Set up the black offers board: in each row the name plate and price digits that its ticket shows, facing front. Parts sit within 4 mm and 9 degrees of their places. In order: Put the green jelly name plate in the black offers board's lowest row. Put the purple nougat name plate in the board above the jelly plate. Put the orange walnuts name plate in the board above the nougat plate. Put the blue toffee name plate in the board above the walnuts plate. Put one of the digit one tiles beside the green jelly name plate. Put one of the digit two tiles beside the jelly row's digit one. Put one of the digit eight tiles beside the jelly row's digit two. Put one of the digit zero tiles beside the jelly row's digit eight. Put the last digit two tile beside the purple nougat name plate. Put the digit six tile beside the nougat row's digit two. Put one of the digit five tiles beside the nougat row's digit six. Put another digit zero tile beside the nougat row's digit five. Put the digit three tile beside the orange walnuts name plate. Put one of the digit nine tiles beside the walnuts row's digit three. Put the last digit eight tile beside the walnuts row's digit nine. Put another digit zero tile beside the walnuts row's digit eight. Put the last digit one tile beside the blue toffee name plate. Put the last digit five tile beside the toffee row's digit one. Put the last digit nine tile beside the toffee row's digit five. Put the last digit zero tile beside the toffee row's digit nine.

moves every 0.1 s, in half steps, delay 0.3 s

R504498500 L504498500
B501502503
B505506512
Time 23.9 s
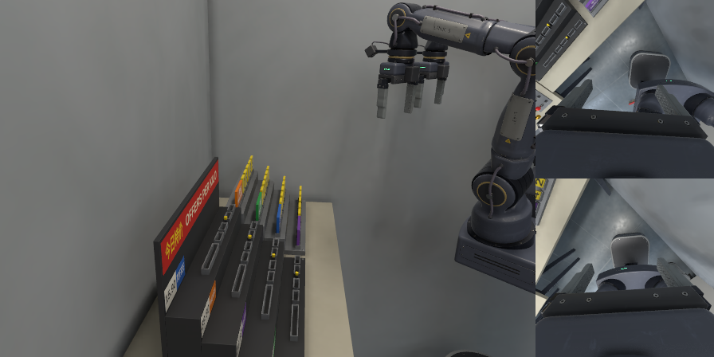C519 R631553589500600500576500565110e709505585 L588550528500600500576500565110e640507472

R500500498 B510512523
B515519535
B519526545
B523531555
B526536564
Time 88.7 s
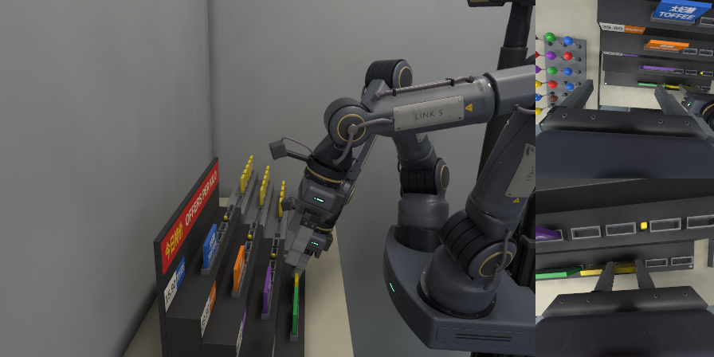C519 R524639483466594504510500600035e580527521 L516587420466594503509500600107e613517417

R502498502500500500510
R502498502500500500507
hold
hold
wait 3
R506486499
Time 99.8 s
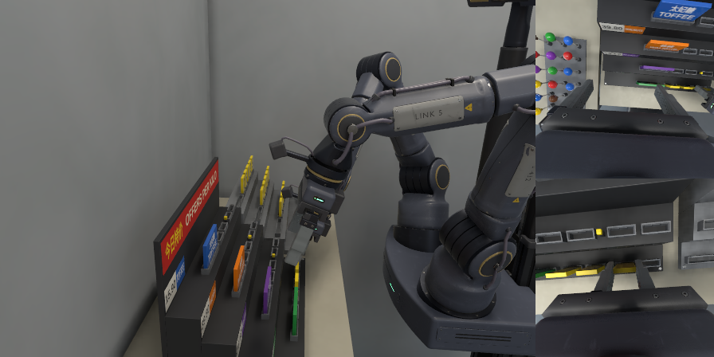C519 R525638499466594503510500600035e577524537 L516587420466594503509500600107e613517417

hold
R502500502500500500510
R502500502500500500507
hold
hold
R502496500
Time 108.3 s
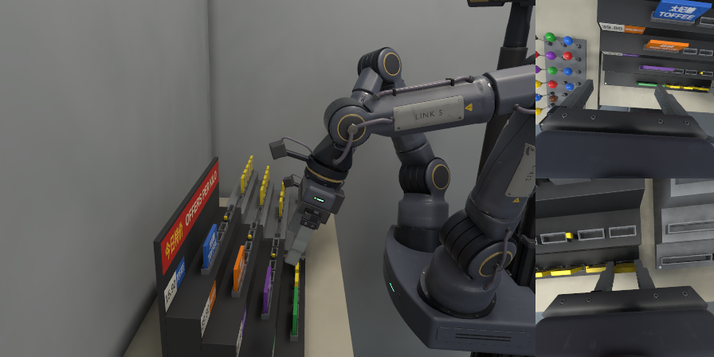C519 R527635511466594503510500600035e581522550 L516587420466594503509500600107e613517417

R502498504
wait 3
R500506500
R500512500
R502514500
R502512502
R502512502
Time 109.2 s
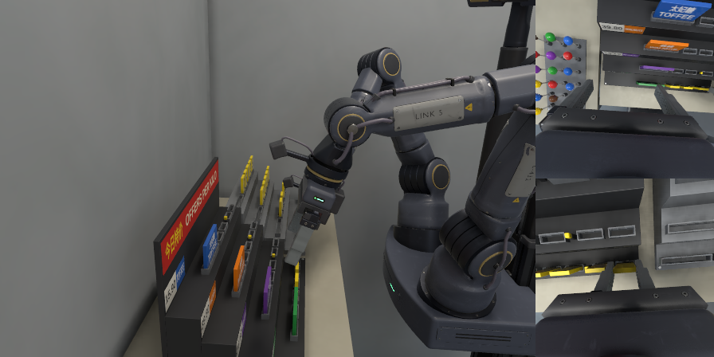C519 R526636511466594503510500600035e580523549 L516587420466594503509500600107e613517417

R502510502
R502506502
R502504502
hold
hold
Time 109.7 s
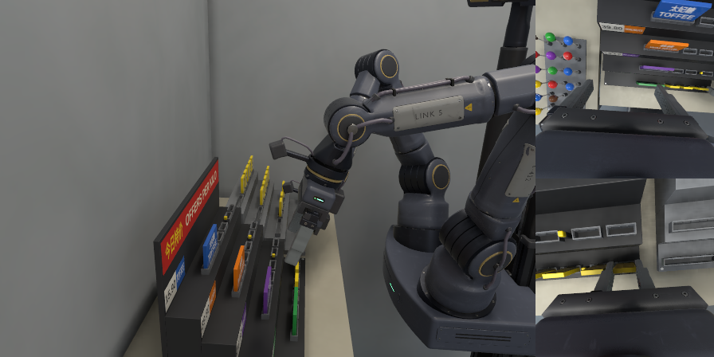C519 R526639512466594503510500600035e579523547 L516587420466594503509500600107e613517417

R502498500500500502510
R502498500500500502507
R500498500500500500500
hold
R502498502
R508488501
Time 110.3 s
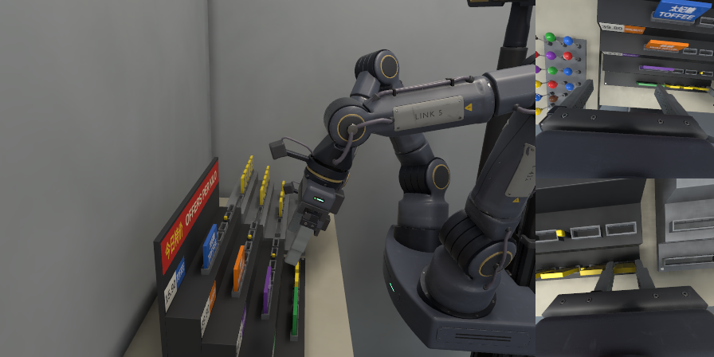C519 R526639511466594504510500600043e579523547 L516587420466594503509500600107e613517417

R512474501
R514458503
R515448511
R509444533
R497448556
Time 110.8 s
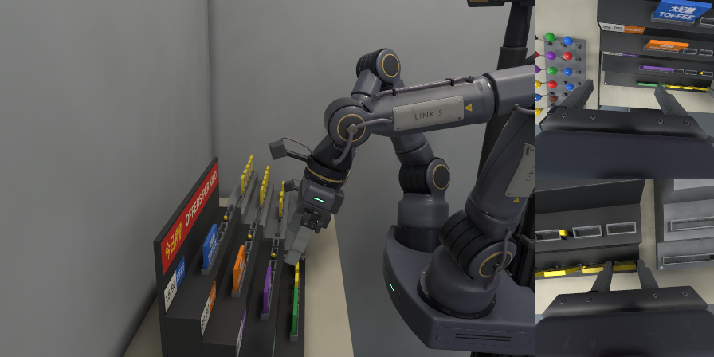C519 R528636511466594503510500600042e582521550 L516587420466594503509500600107e613517417

R485454576
R474458591
R468464597
R468468597
R467470599
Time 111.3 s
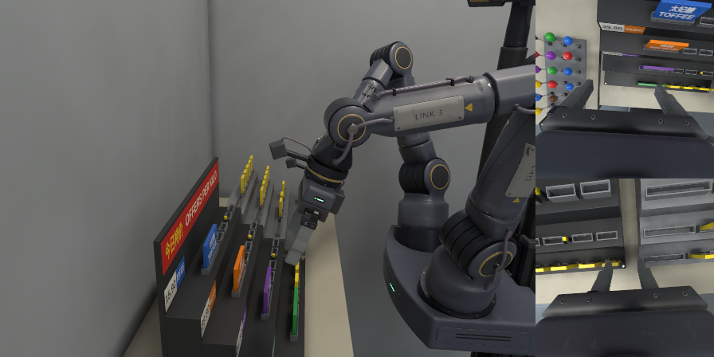C519 R527623522466594503509500600042e592519561 L516587420466594503510500600107e613517417

R466472597
R465472599
R466472597
R468472593
R466472597
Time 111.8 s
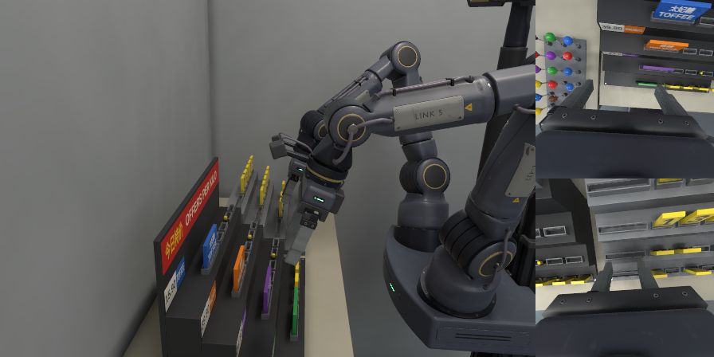C519 R517614551466594503510500600042e601519572 L516587420466594503509500600107e613517417

R464472597
R466474595
R466474595
R466476595
R464478595
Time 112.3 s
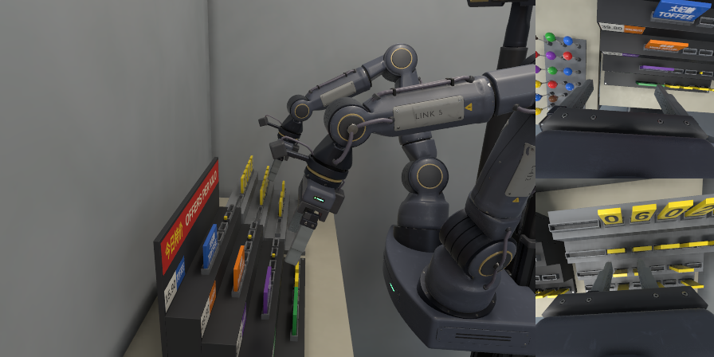C519 R508607577466594503510500600042e599521577 L516587420466594503510500600107e613517417

R464484591
R465492581
R470502565
R477510540
R486516521
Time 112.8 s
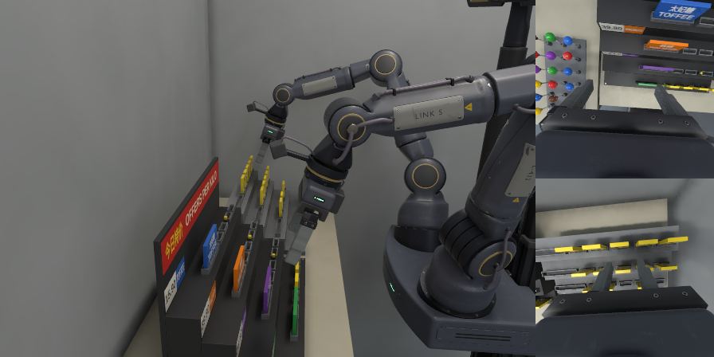C519 R498602602466594503509500600042e590527583 L516587421466594503510500600107e613517417

hold
R500502502
hold
hold
hold
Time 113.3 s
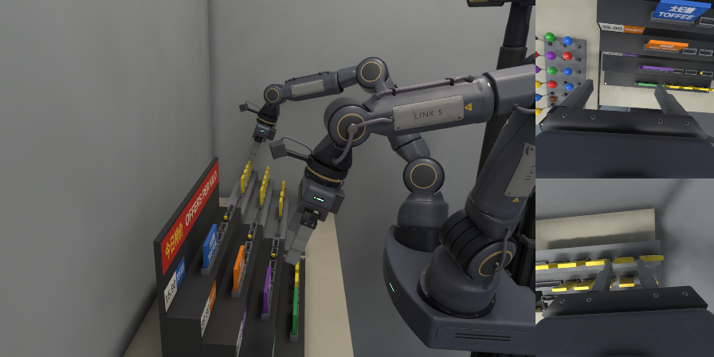C519 R494605610466594503510500600042e586531585 L516587421466594503509500600107e613517417

R502498498
R502498496
R502496496
hold
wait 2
R498510500
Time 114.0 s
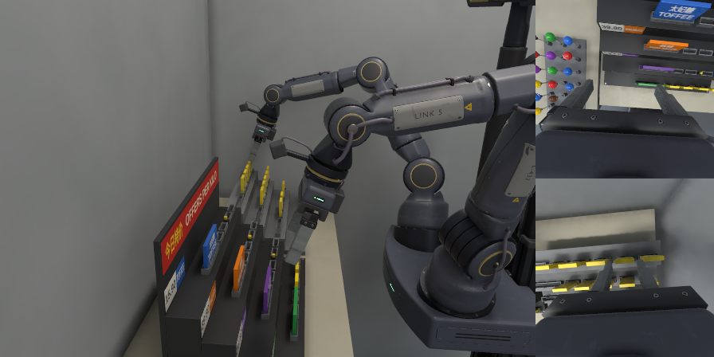C519 R493605610466594503510500600042e586530585 L516587421466594503509500600107e613517417

R494524501
R490532501
R490532501
R494522501
R498512498
R500504500
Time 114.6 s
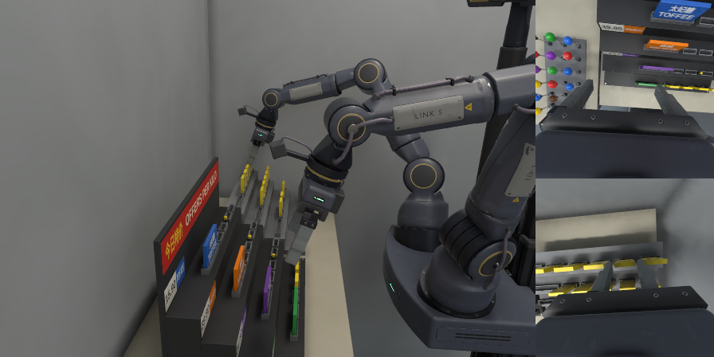C519 R491610610466594503510500600042e583533586 L516587421466594503509500600107e613517417

hold
R502498500
R502498498500500500487
hold
hold
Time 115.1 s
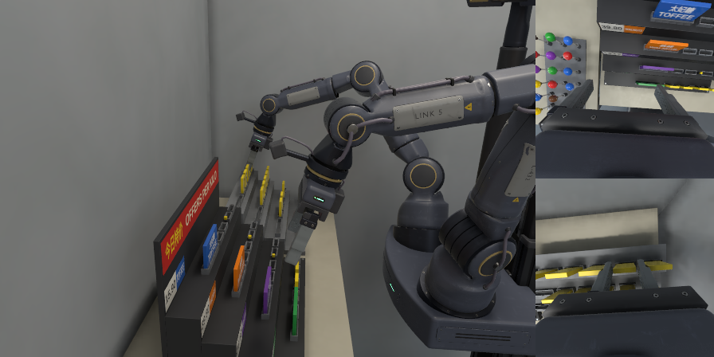C519 R491613610466594503510500600042e582533586 L516587421466594503509500600107e613517417

hold
R502496500
R502484500
R504468500500500500492
R510446495
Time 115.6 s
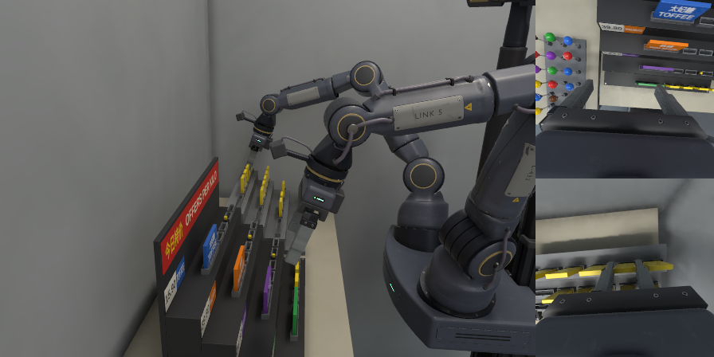C519 R491613610466594503510500600035e582533586 L516587421466594503509500600107e613517417

R519430488
R526426480
R531436469
R533456445
R531474419
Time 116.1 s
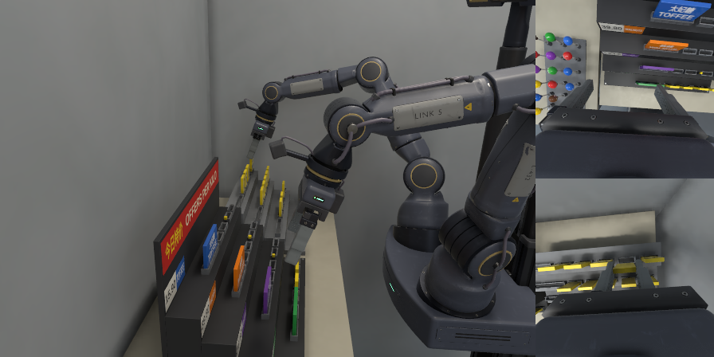C519 R494599608466594503510500600035e588529583 L516587421466594503509500600107e613517417

R530490401
R529500391
R525508391
R522512390
R523514392
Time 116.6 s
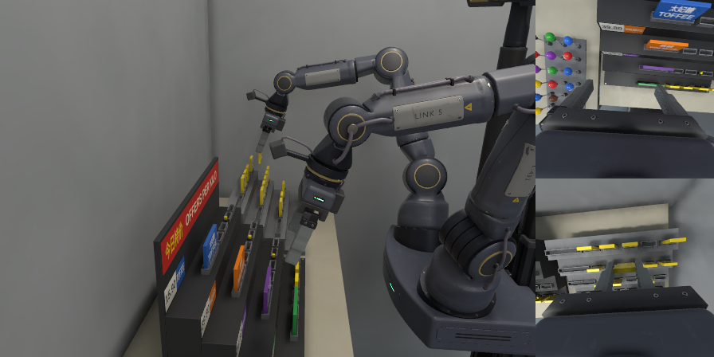C519 R501593586466594504510500600035e598522577 L516587420466594503509500600107e613517417

R523516392
R523516392
R523516392
R522516390
R521516392e478500482
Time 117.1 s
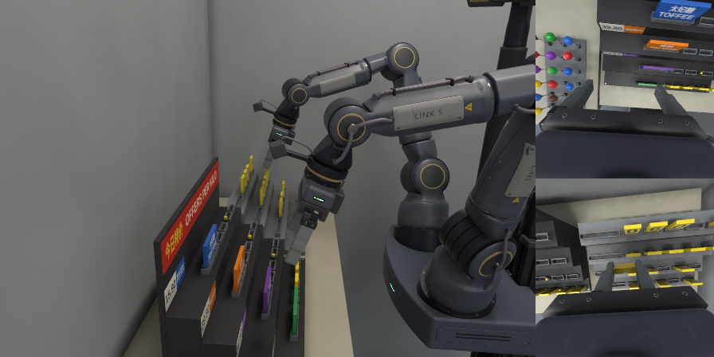C519 R507597557466594504510500600035e600519572 L516587420466594503509500600107e613517417

R522516390
R523514394
R522514390
R522516390
R523516392
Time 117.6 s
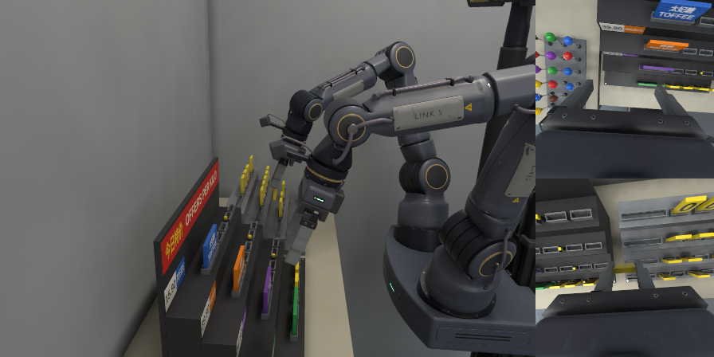C519 R512601530466594504510500600035e596519567 L516587420466594503509500600107e613517417

R521516394
R520516390
R517518392
R511522395
R503528399
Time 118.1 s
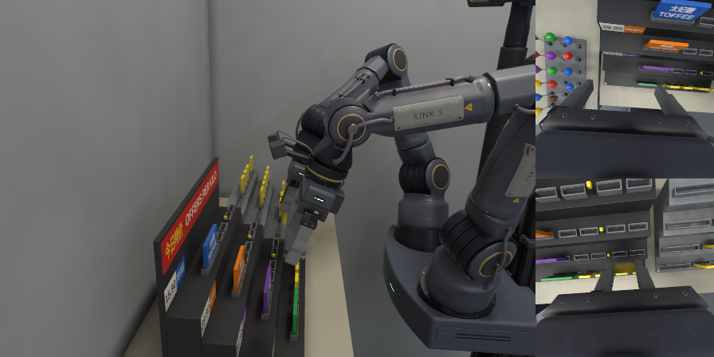C519 R517606497466594504510499600035e584521550 L516587420466594503509500600107e613517417

R489530421
R475534440
R459540465
R452544482
R465538495
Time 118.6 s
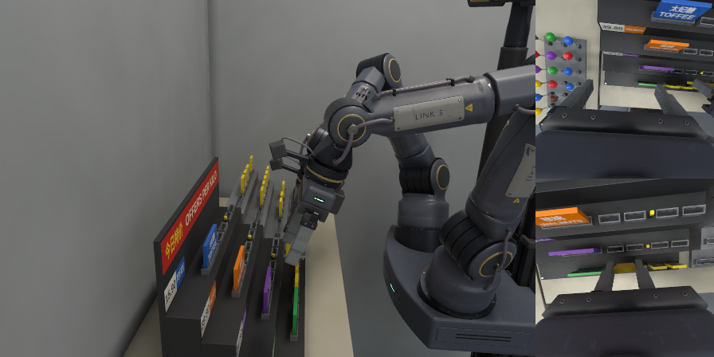C519 R515614474466594504510499600035e575527531 L516587420466594503509500600107e613517417

R484528499
R494514501
hold
hold
hold
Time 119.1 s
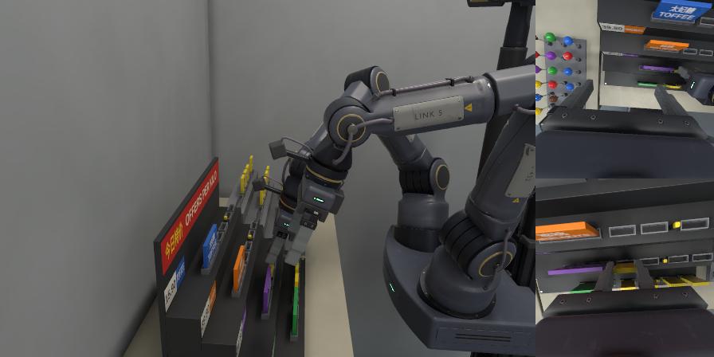C519 R508623471466594504510500600035e568533526 L516587420466594503509500600107e613517417

hold
hold
R505498506
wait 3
R500506502
R500512502
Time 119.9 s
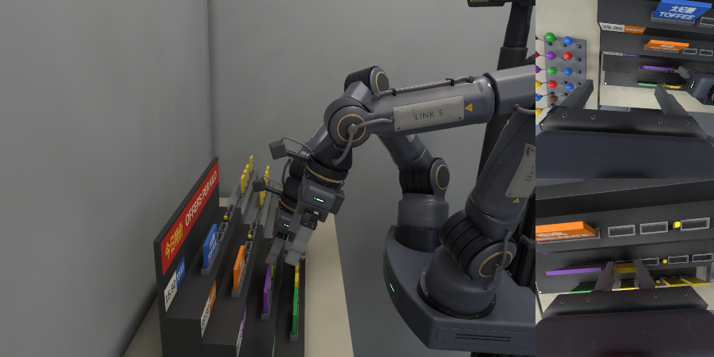C519 R508623471466594503510500600035e568533527 L516587420466594503509500600107e613517417

R500514502e490508501
R502512500
R502512502
R502510502
R502506502
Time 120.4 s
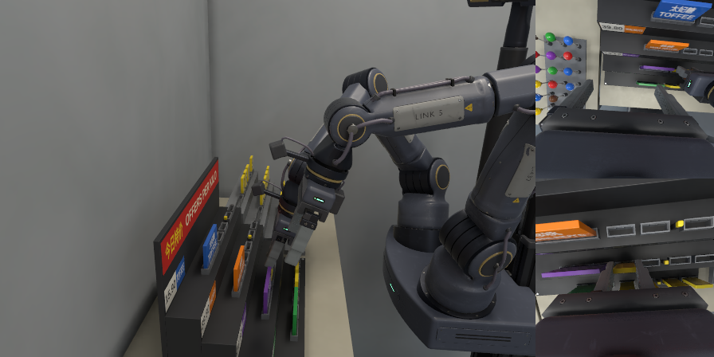C519 R507626471466594503510500600035e567534526 L516587420466594503509500600107e613517417

hold
R502500502
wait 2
R502498502500500502510
R502498502500500502507
hold
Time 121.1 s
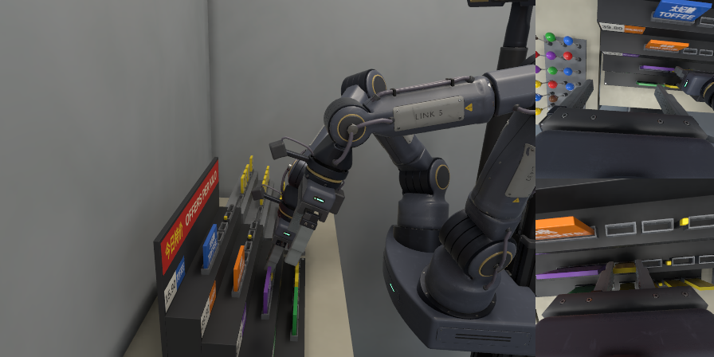C519 R507628471466594503510500600035e566534526 L516587420466594503509500600107e613517417

hold
R502496502
R506486501
R512474501
R518454502
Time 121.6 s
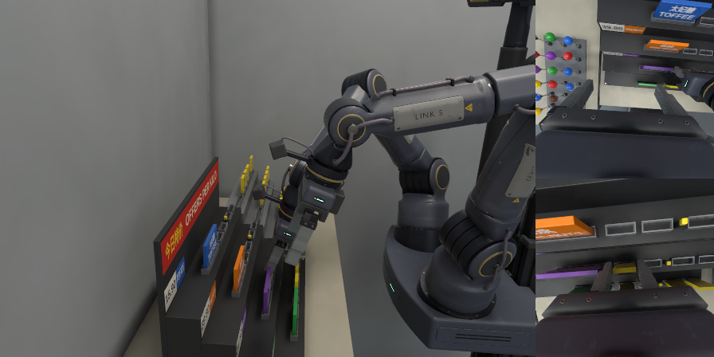C519 R507628471465594504510500600042e567534526 L516587420466594503509500600107e613517417

R519438506
R512436519
R501444534
R493458559
R489468579
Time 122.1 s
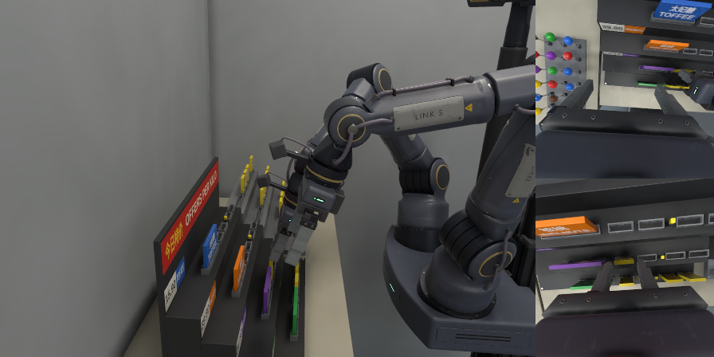C519 R511617472465594503509500600042e572529530 L516587420466594503509500600107e613517417

R486476594
R483480602
R483484604
R481484606
R483486606
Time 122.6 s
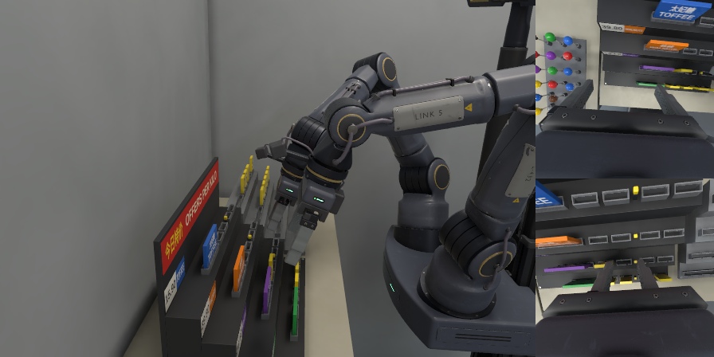C519 R508608488465594503509500600042e576525542 L516587420466594503510500600107e613517417

R481488608
R481488604
R483486602e516502551
R483486606e516504549
R481488604e515504539
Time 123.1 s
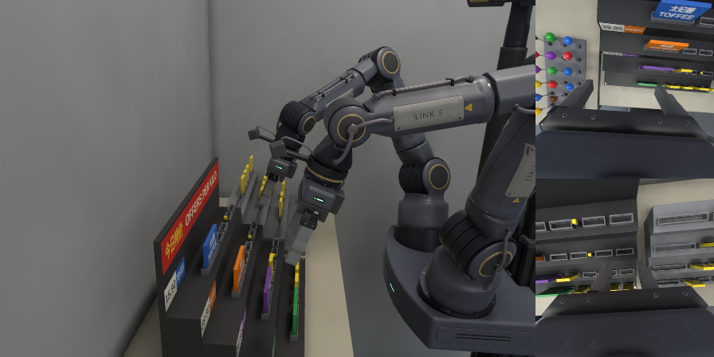C519 R503604519465594503510500600042e584522560 L516587420466594503510500600107e613517417

R481488606500500500500
R481488606
R483490606
R483492604
R483496606
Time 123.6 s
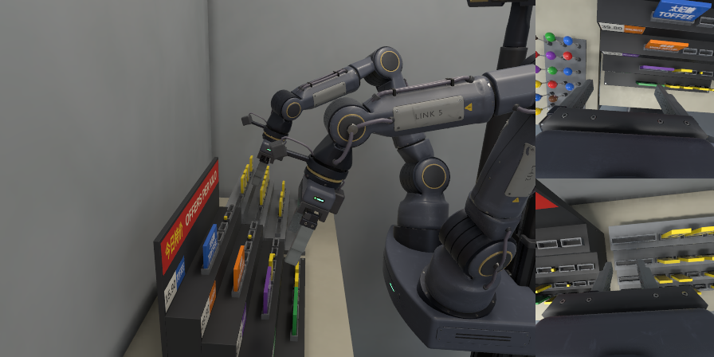C519 R498601544466594503509500600042e588523570 L516587420466594503510500600107e613517417

R487502602
R490510589
R492516571
R492518545
R492518523
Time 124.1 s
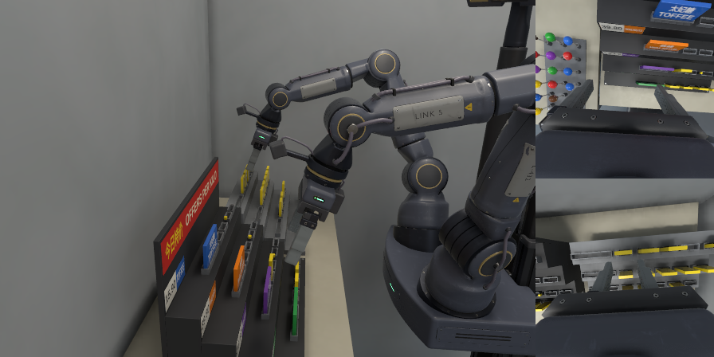C519 R493600575466594503509500600042e589526578 L516587420466594503510500600107e613517417

R497512506
hold
hold
hold
R502498500
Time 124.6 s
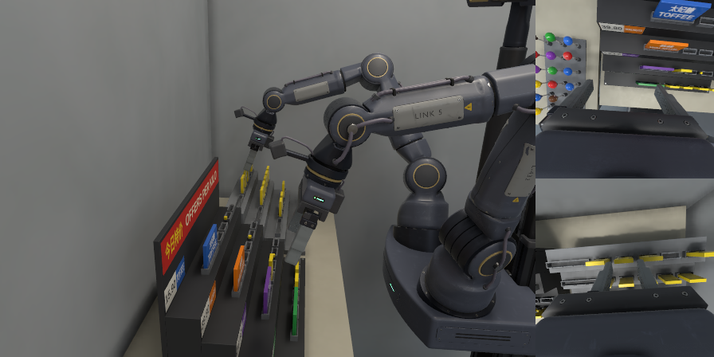C519 R491605583466594503509500600042e587528580 L516587421466594503509500600107e613517417

hold
hold
R500498498
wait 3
R498510500
R494522499
R492530499
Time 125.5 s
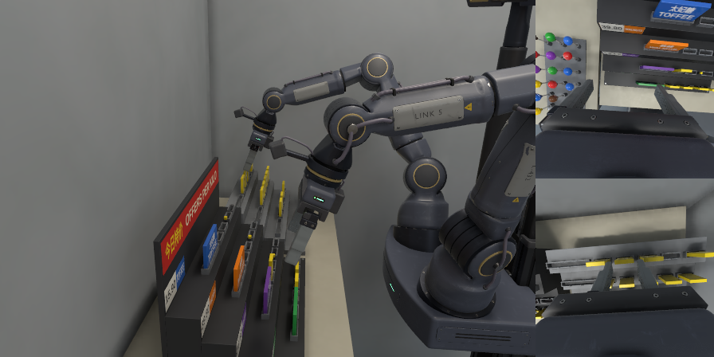C519 R491605583466594503509500600042e586528580 L516587421466594503509500600107e613517417

R492530501
R496522502
R498512500
R500506500
hold
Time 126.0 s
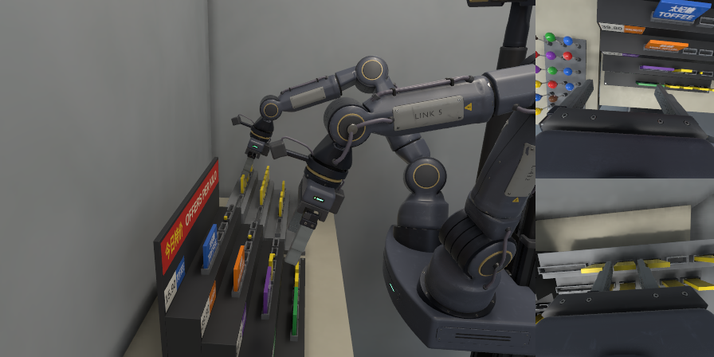C519 R488612583466594503509500600042e583530581 L516587421466594503509500600107e613517417

hold
R502498500500500500487
hold
hold
hold
R502496500
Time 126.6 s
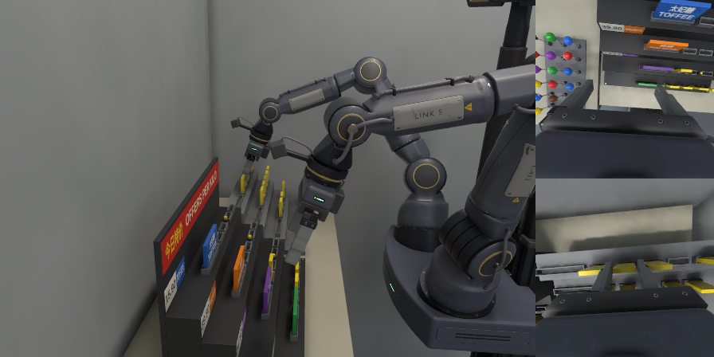C519 R488613583466594503509500600041e582530581 L516587420466594503509500600107e613517417

R502484500500500500492
R502468500
R508448499
R516434497
R523434492
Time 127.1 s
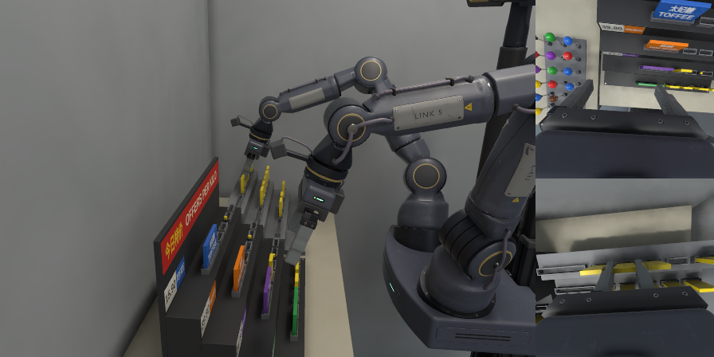C519 R488611583466594503509500600035e582530581 L516587421466594503509500600107e613517417

R527442482
R531462459
R532482433
R537498412
R536508403
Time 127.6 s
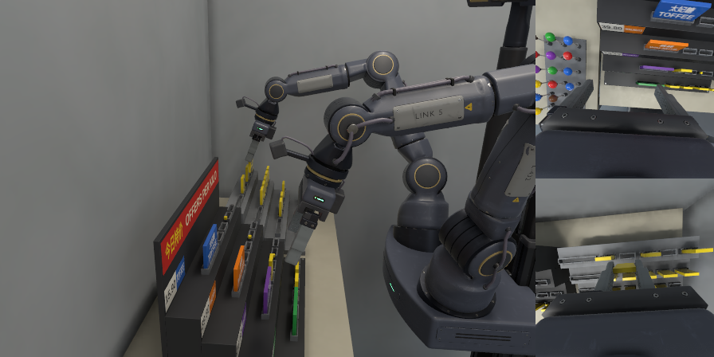C519 R494595579466594503509500600035e591525578 L516587421466594503509500600107e613517417

R535516401
R533520399
R533524397
R533524395
R533524397
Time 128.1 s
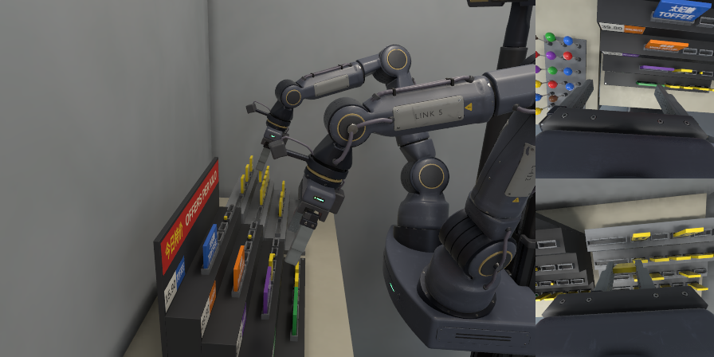C519 R502597553466594504510500600035e595521572 L516587420466594503509500600107e613517417

R533524397
R533524399
R533524399
R532524401e466506461
R529524397
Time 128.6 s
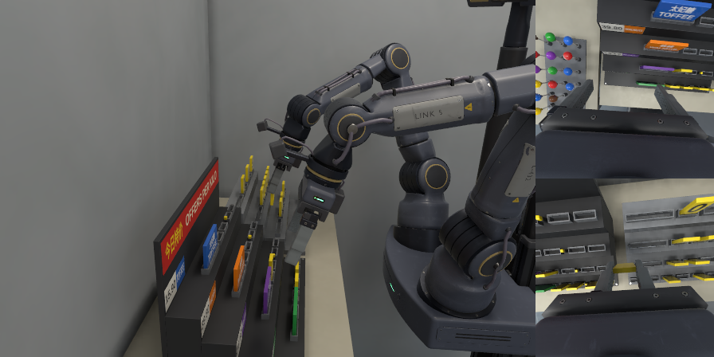C519 R511604525466594504510500600035e591520564 L516587420466594503509500600107e613517417

R523526400
R515528400
R502530411
R488530429
R472532450
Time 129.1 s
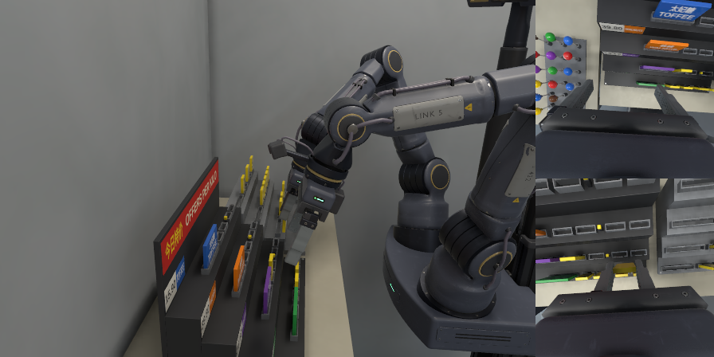C519 R517612498466594504510499600035e581522550 L516587420466594503509500600107e613517417

R461536463
R470532481
R485524491
R496512498
hold
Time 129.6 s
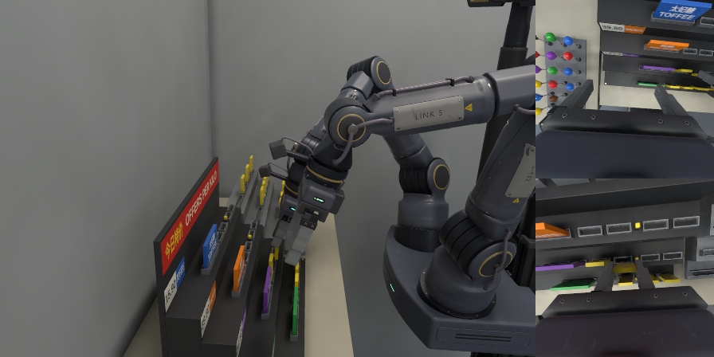C519 R510620484466594504510500600035e572528539 L516587420466594503509500600107e613517417

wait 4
R502498504
hold
hold
hold
R500506502
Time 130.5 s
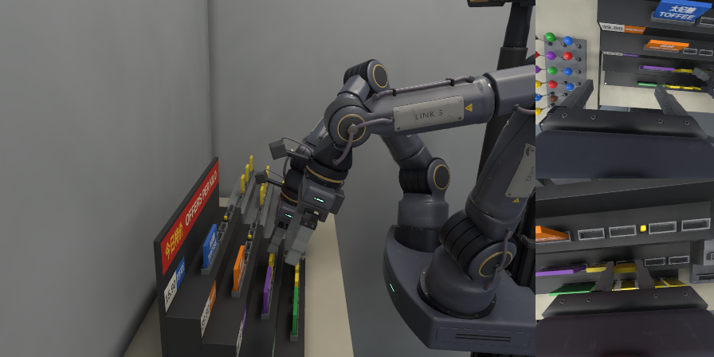C519 R509623484466594503509500600035e570529537 L516587420466594503509500600107e613517417

R500512502
R502514504
R502512502
R502512502
R502510502
R502506502
